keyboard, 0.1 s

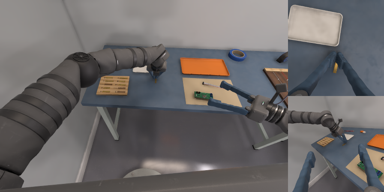R 300 430 326, -75 18 63, 65 14 74, 124. L 70 599 589, 3 92 40, 100 0 -7, 0. Camera 617, 0 81 59, 100 0 0

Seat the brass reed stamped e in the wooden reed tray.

L> a2 s19 k1
